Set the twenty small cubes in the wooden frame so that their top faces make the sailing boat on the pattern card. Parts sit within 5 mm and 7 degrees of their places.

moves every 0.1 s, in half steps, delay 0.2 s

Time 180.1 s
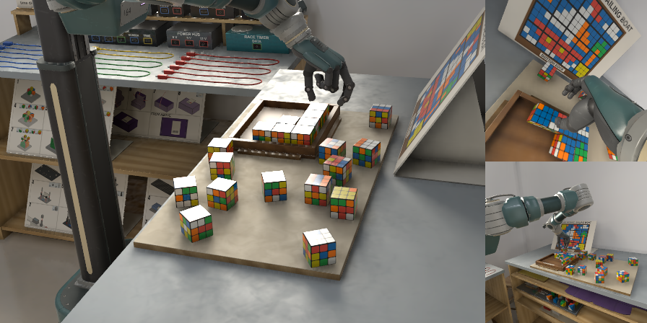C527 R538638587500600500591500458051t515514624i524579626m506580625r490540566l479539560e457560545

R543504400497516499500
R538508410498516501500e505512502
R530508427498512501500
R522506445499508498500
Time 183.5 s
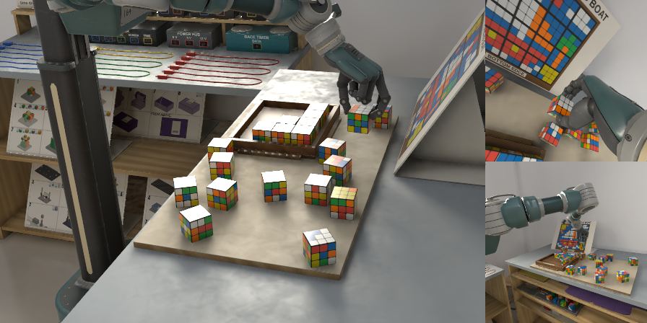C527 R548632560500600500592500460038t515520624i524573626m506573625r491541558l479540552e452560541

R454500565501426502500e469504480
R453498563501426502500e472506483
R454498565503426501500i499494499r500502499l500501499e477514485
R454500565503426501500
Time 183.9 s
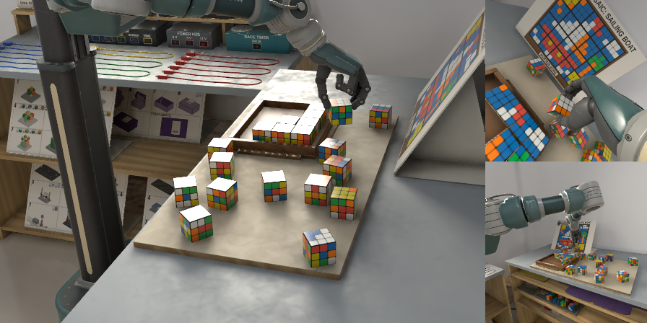C527 R539632572500600499600500508038t515520624i524573626m506573625r490542556l478541551e444560536

R454500565503426501500
R454502565501426502500
R454506565501428502500
R455508562503430501500
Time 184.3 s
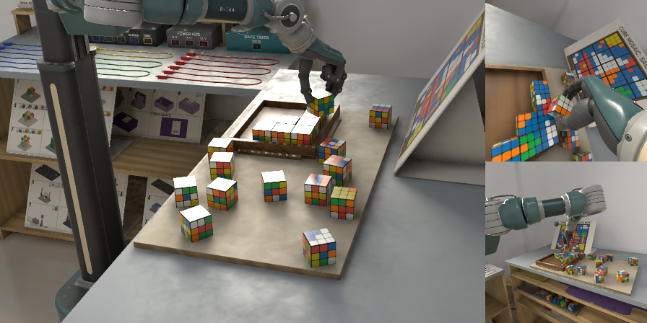C527 R530632584500600500583500556038t515520624i524573626m506573625r490543555l478542550e441564534

R460508558503436501500e515526507
R467506547501448502500
R476504537501462502500
R483504524501476502500
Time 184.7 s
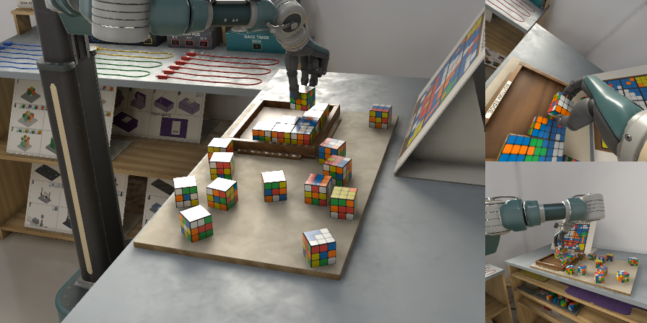C527 R522633595501600500549500587038t515520624i524573626m506573625r490543555l478542550e442571534

R490502512500486500500
R496500506500494500500
Rt502512498
hold
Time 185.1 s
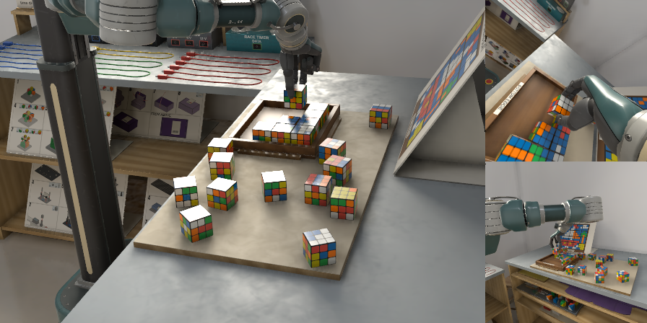C527 R519634599500600500534500594038t515520624i524573626m506573625r490543555l478542550e445572536

hold
hold
hold
R497506508499502498500
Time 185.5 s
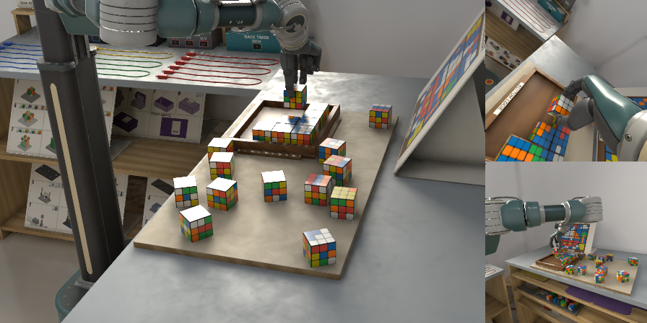C527 R519634599500600500534500594038t516520624i524573626m506573625r490543555l478542550e445573536

R497514510499502496500
R497530508
R497542503
R501548502
R503544501
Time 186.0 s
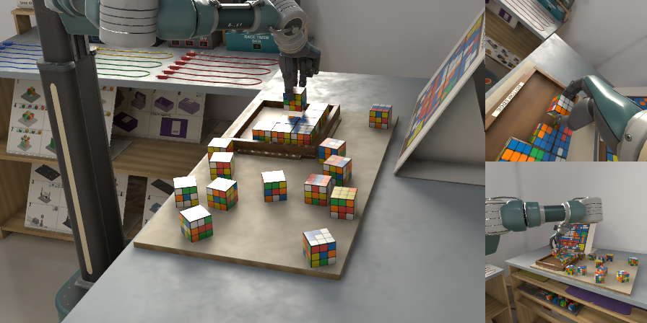C527 R519637600501600500535500594038t516520624i524573626m506573625r490543555l478542550e445574536

R504530500
R503518501t500509498i499495499m500496498
R501508502t500503500i500498500m500499500e503496501
Rt500499500i500501500m500501500e503494501
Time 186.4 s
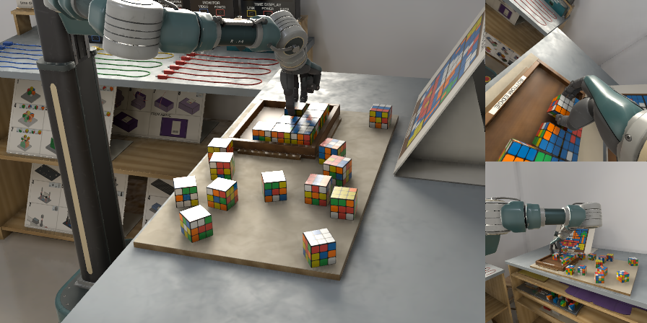C527 R520646600501600500535500594038t516520624i524573626m506573625r490543555l478542550e446579536

Rt500499500i500502500m500501500
Rt500498500i500502500m500502500
Rt500498500i500503500m500503500
Rt500496500i500504500m500504500
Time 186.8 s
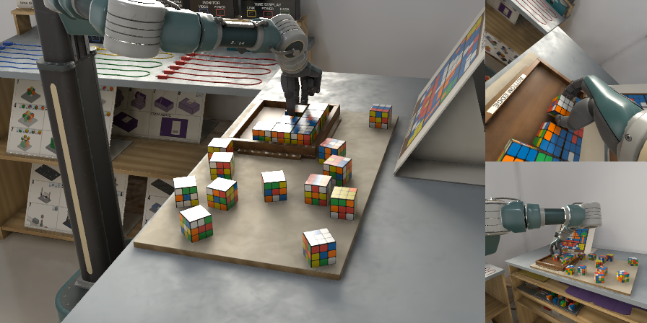C527 R520647600501600500535500594041t516518625i524574626m506574625r490543555l478542550e446578537

Rt500497500r500499502l500499501
Rt500499500r500498506l501498505
Rr500498504l500498504
R499498503496500501500t499500500r500497504l501499506
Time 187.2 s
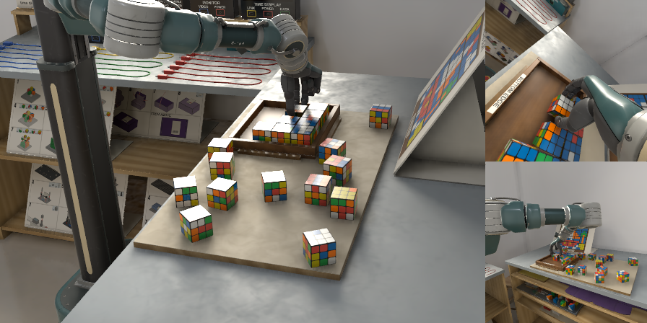C527 R520647600501600500535500594048t516515625i524578626m507578625r490543556l478541551e446578537

R500494506483500506500r500498504
R502490510469500510500l501499504
R502488512462500512500l500500502
R500488506466500511500r500500502
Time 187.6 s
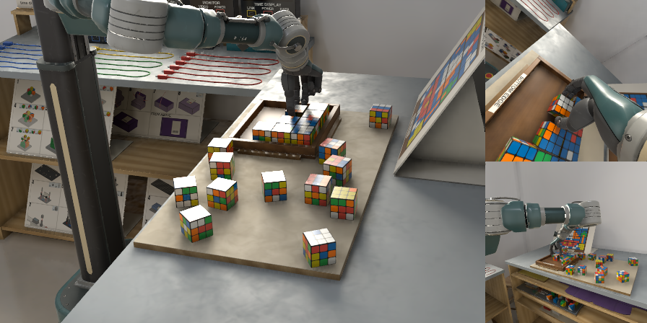C527 R520646600498599490535511593049t515515625i524578626m507578625r490539563l479539558e451574539

R497492497479500508500l500500501
R493496488491500504500
R491500482r500501501
R491500482
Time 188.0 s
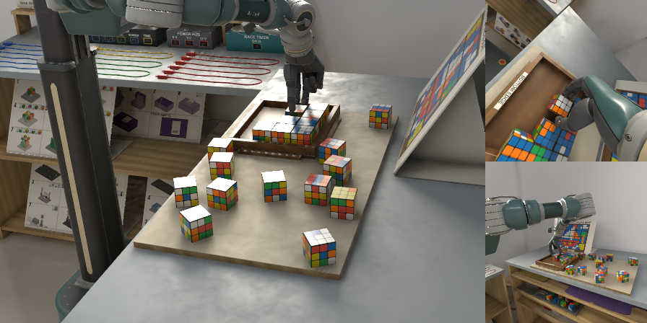C527 R520645599492596474534527590049t515515625i524578626m507578625r490539565l478539560e456568543

R492500486
R495498487
R495498493
R497500497
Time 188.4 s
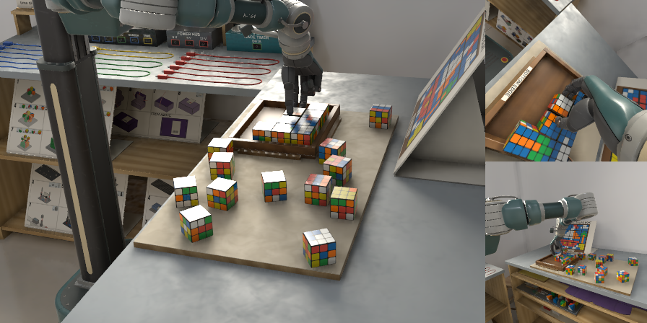C527 R518645596492596473534528590049t515515625i524578626m507578625r490540566l478539560e454568542

R498500501
hold
hold
R498486501515500494500
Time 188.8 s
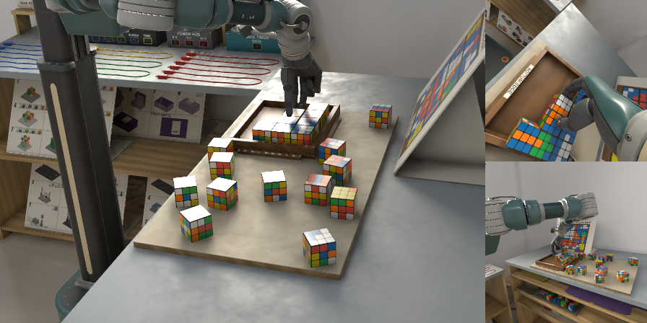C527 R518645595492596473534528590049t515515625i524579626m507578625r490540566l478539560e453569541

R497472499530502489500t500499500i500501500m500501500e459514471
R496466484538510488500
R499470468536518488500
R499484441523534493500
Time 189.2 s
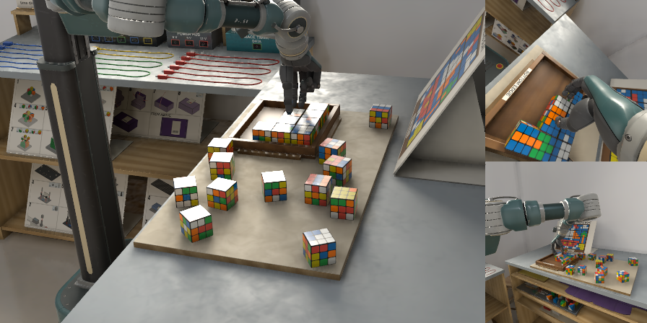C527 R518642595497599486535514592049t515515625i524579626m507579625r490540566l478539560e449570538

R500494416509552496500
R500498393500566500500
R501498380498574501500e431480475
R500498371499580498500e435476480
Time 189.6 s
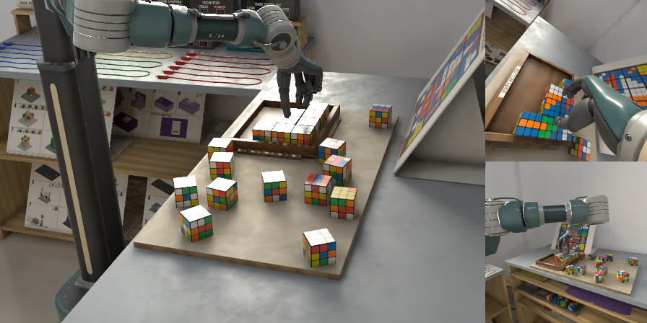C527 R518639582500600500560500580050t515514625i524579626m507579625r490540566l478539560e435573531

R500500371499580498500
R500500371497580499500
R500498371498580501500
R500498371498580501500e477490496
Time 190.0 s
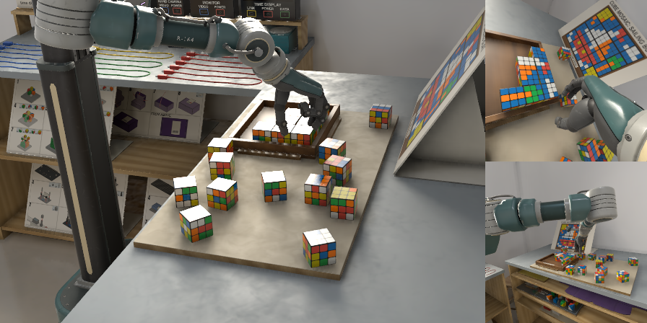C527 R518639556500600501593500537050t515514625i524579626m507579625r490540566l478539560e421569526

R500500371498580501500e487488499
R502498371496580500500
R502498371496580500500
R502496371496580501500
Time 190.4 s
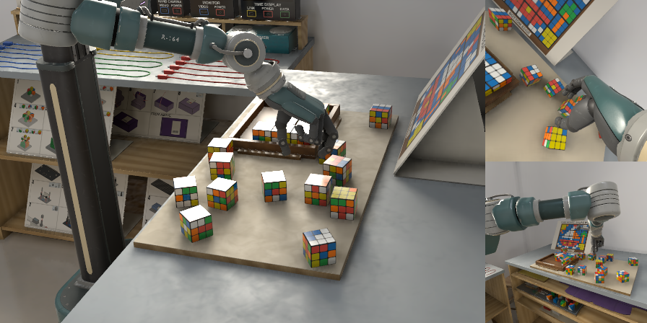C527 R519639529500600501598500483050t515514625i524579626m507579625r490540566l478539560e416567525

R503498373498580501500e540500508
R501500373498580501500e552498512
R501500375496580500500
R501504386496574501500
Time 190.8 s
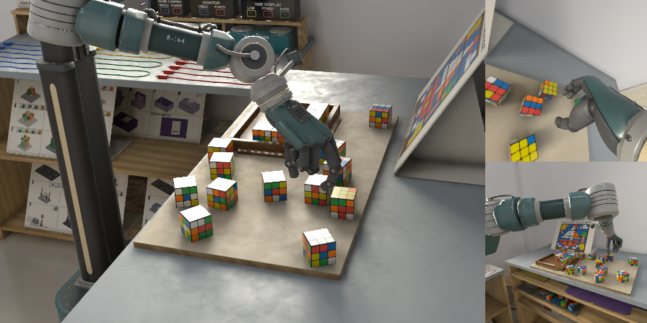C527 R519639503500600501574501433050t515514625i524579626m507579625r490540566l478539560e420567526

R501508401496564501500
R499508425498548501500
R499504447498536501500
R500502472498520501500
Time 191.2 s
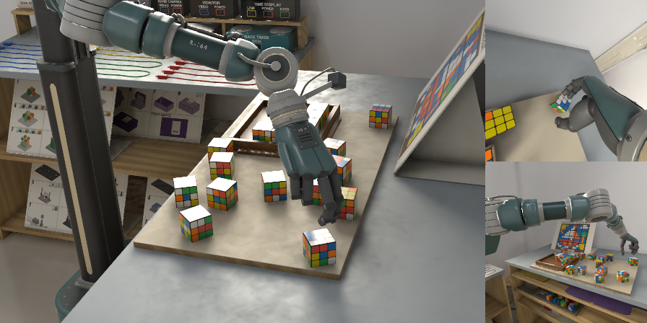C527 R519640480500600501535501406050t515514625i524579626m507579625r490540566l478539560e432569529

R500500489498510501500
hold
R499498503
hold
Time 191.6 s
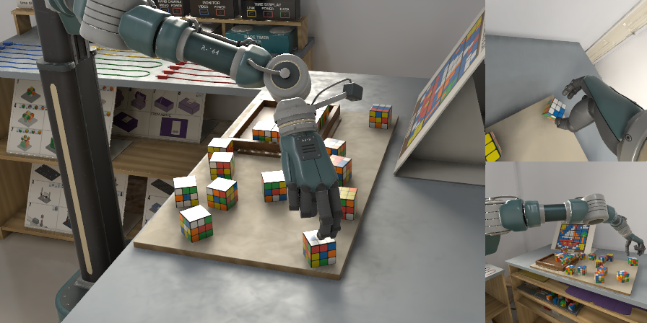C527 R519641474500600501522501402050t515514625i524579626m507579625r490540566l478539560e439572532

hold
hold
R498510505
R498522507
R498532507
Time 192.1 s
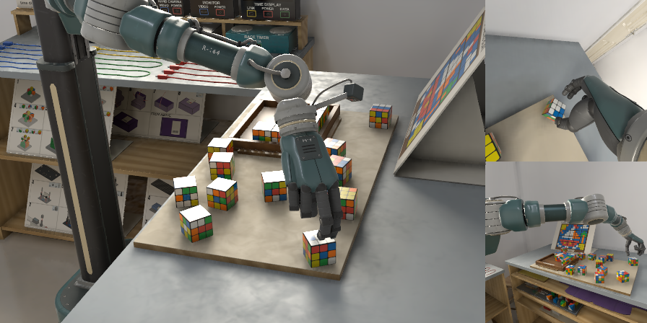C527 R519641474500600500522501402050t515514625i524579626m507579625r490540566l478539560e440572533

R498530505
R498524505
R497514503t500503500i500497500m500497500
R497506503t500505500i500495500m500495500
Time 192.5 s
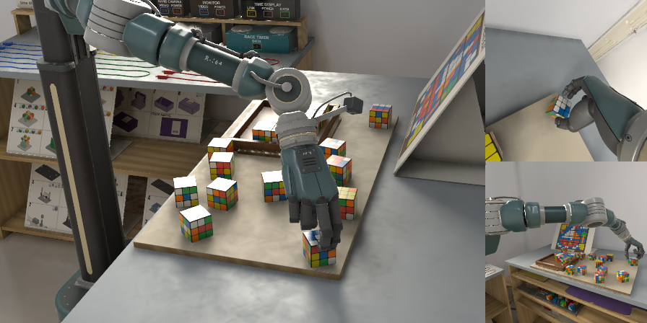C527 R519648474500600500522500402050t515514625i524579626m507579625r490540566l478539560e441576533

R497502503t500505500i500495500m500495500
Rt500505500i500494500m500495500
Rt500505500m500496500
Rt500503499i500498499m500498499
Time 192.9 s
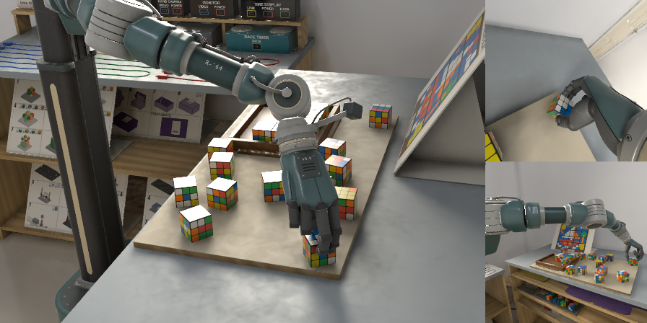C527 R519649474500600500522500402041t515519625i524575626m507575625r490540566l478539560e441577533

Rt501508499i499497499m500497499r500500498l501500498
Rt501511498i499495499m500496499r500500497
Rm500496499l501500497
Rt501512498i500493499m499494499r500500497l501500497
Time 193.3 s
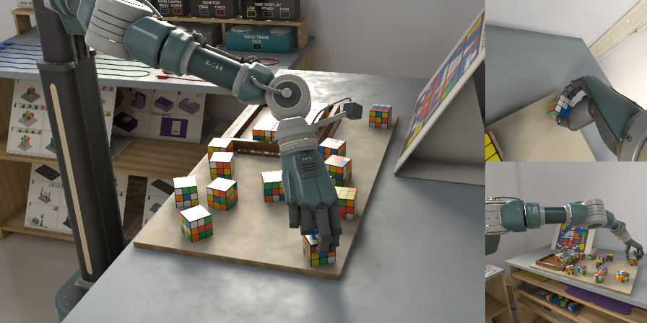C527 R519649474500600500522500402039t515520624i523573625m507573625r490540564l479539558e441577533

Rm499493498r500500497e505496502
R497496503r500500497l500500498
Rr500500497l500500498
hold
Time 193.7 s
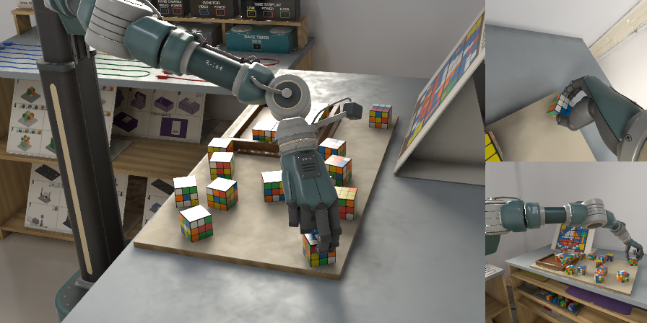C527 R519649474500600500522500402038t515520624i524573625m506573625r490540561l479539555e441576533

Rm500494499r500501497l500501498
hold
R500488504
R500472504t500512498r499501499l500501498
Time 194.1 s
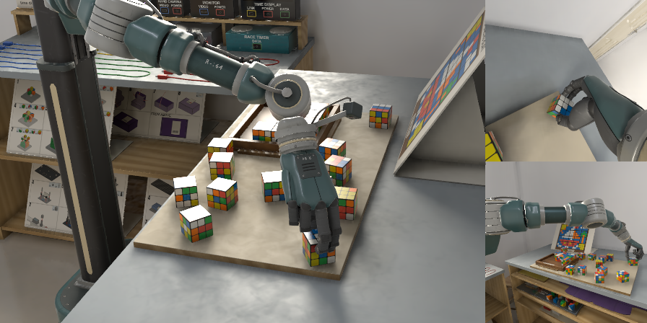C527 R519649474500600500522500402038t515520625i524573625m506573625r490540558l479540553e441576533

R499450503
R496432501
R497428508500494500500i499494499r500501499l500501499e489466494
R498440518500486500500e480466493
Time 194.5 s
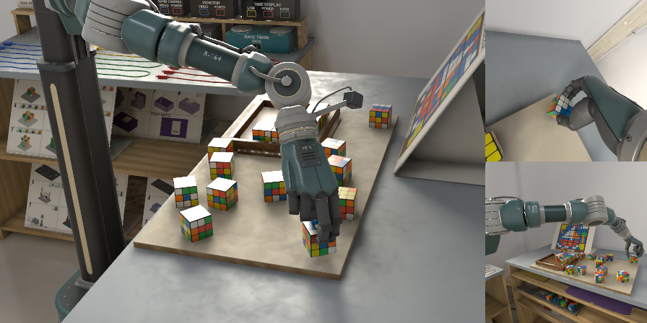C527 R519641474500600500522500402038t515520624i524573625m506573626r490541557l478541551e439572532

R498460533500474500500
R499482554500456500500
R497494572500438500500
R496498585500424500500
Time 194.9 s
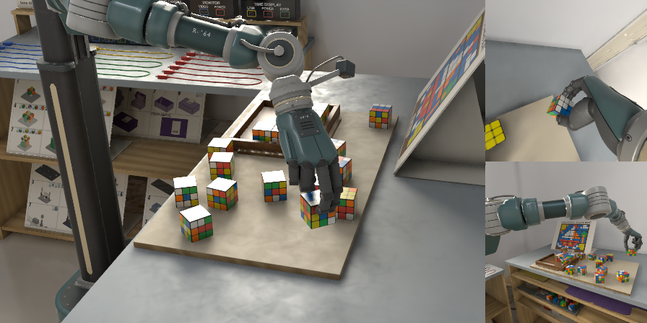C527 R519632479500600500534500406038t515520624i524573625m506573626r490542556l478542551e435567531

R497498593502418499500
R499498597503416501500e453504488
R497500598503416501500e465502492
R499500597502416499500
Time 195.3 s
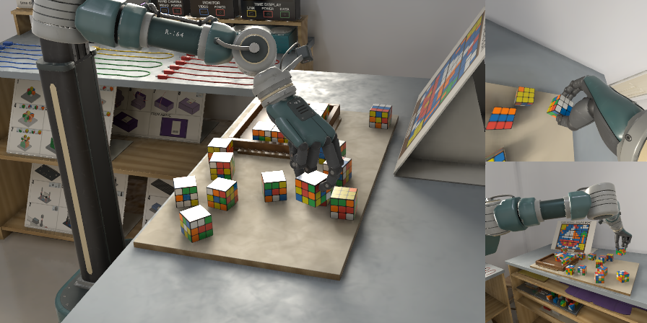C527 R519632495500600500577500436038t515520624i524573625m506573626r490542556l478542551e421567526

R496500596502416499500
R498500595503416501500
R499500597503416501500
R499500597503416501500
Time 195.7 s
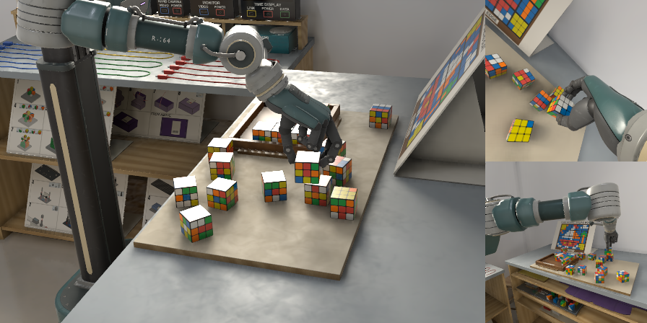C527 R518632514500600499599500488038t515520624i524573625m506573626r490542556l478542551e415568525

R499500597502414499500
R499500597502414499500e540518508
R499500597503416501500e551512510
R499498597503416501500e559510514
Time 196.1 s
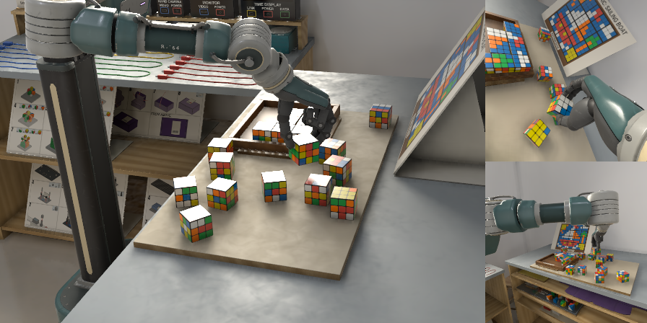C527 R518632532500600499589500545038t515520624i524573625m506573626r490542556l478542551e417572525

R497498600503416501500
R497500598503416501500
R499500597501416502500
R498500595501416502500e582508535
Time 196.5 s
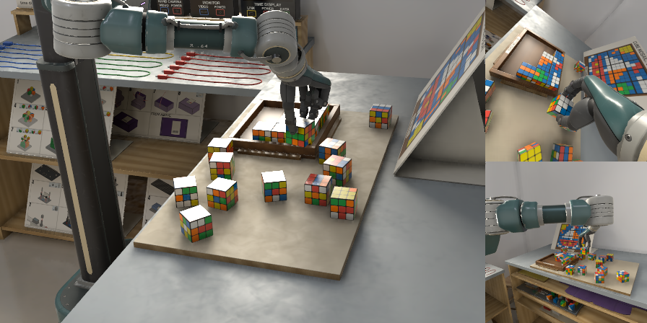C527 R518632554501600500543500590038t515520624i524573625m506573626r490542556l478542551e430575529

R499498597501416502500e582500541
R498498595501416502500e582500548
R498496595501416502500e585504555
R498498595501416502500e581506561
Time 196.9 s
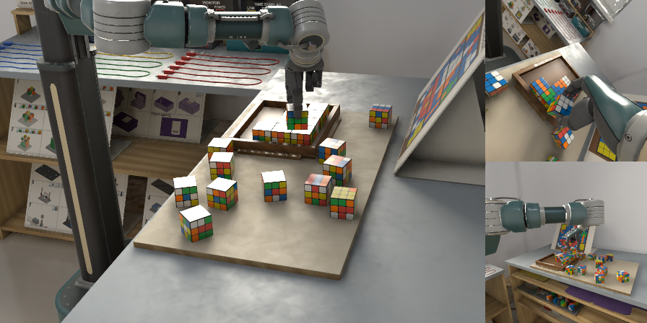C527 R518632573500600500485500599038t515520624i524573625m506573626r490542556l478542551e446575536

R498500595500418500500e583504567
R496504596500418500500e579502573
R496506591500422500500e574504575
R497504582501428502500e559504571
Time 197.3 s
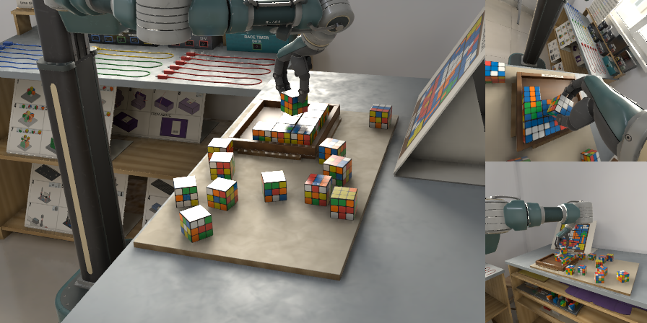C527 R518633589500600500439500579038t515520624i524573625m506573626r490542556l478542551e459576546

R497508565501442502500e547506561
R498502550500458500500
R498502533500474500500
R496500519500484500500
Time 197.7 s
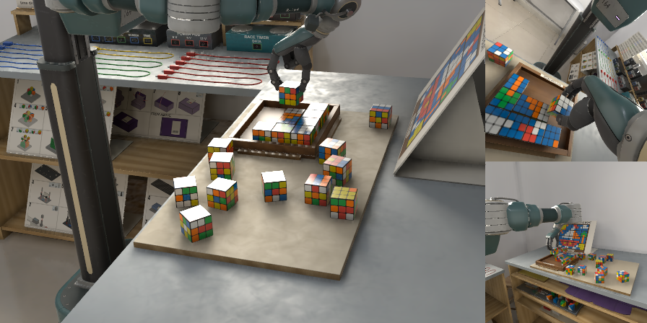C527 R518634604500600500410500543038t515520624i524573625m506573626r490542556l478542551e471576559

R500500506
R500500504
hold
hold
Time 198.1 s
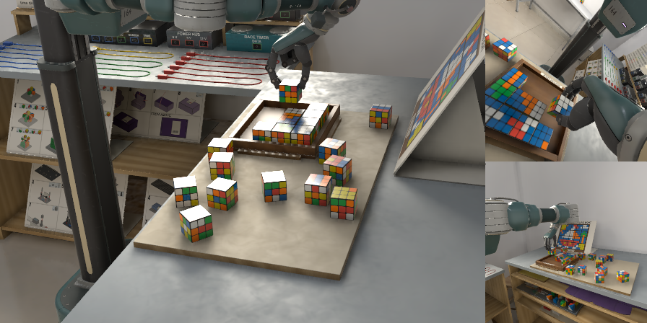C527 R517634607500600500406500534038t515520624i524573625m506573626r490542556l478542551e474576563

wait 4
R500500500
hold
hold
hold
R498506501502500499500
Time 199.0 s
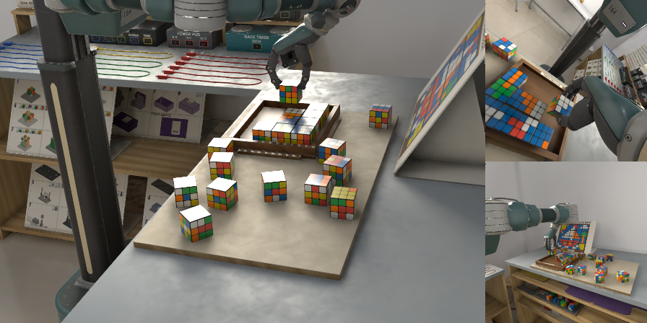C527 R518634607500600500406500534038t515520624i524573625m506573626r490542556l478542551e474577563

R498514501506500498500
R498530501
R498542501
R498548501
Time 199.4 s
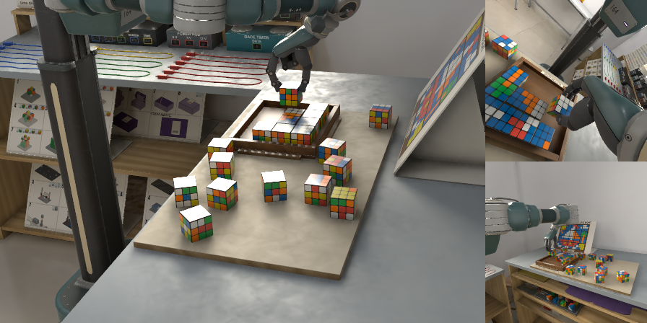C527 R518637606501600503406500534038t515520624i524573625m506573626r490542556l478542551e473579562

R497544499e502516506
R497530499e499510503
R497518499t501509498i500496499m500495498r500501500e504508505
R498508501t500503500i500498500m500498500
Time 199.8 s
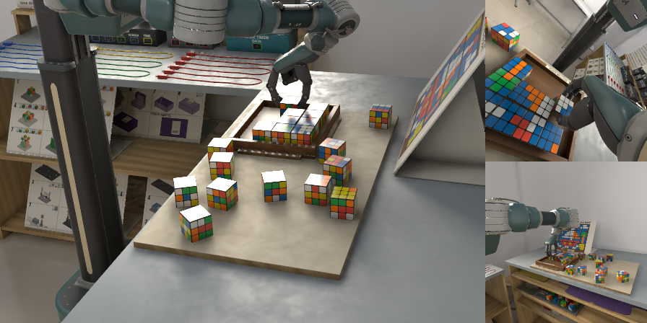C527 R517646606501600503406500534038t515520624i524573625m506573626r490542556l478542551e473582563

Rt500499500i500501500m500501500r500499500
Rt500499500i500502500m500502500r500499500
Rt500499500i500502500m500502500
Rt500498500i500503500m500503500
Rt500496500i500504500m500504500
